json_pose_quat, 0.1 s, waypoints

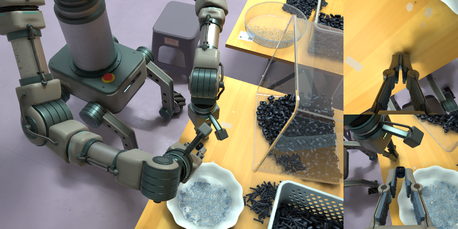R 564 -260 131, -3 75 -67, 97 -14 -19, 14. L 530 -148 15, 4 -3 -100, -59 -81 0, 3. Camera 737 -632 841, -32 50 -81, 86 50 -3
{"right": {"position": [0.564, -0.260, 0.131], "rotation": [0.329, -0.715, -0.567, -0.243], "gripper": 0.014}, "left": {"position": [0.530, -0.148, 0.015], "rotation": [0.006, 0.950, -0.311, 0.025], "gripper": 0.003}}

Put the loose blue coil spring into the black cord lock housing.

{"right": {"position": [0.564, -0.259, 0.130], "rotation": [0.326, -0.716, -0.568, -0.241], "gripper": 0.000}, "left": {"position": [0.530, -0.146, 0.021], "rotation": [0.004, 0.951, -0.309, 0.026], "gripper": 0.000}}
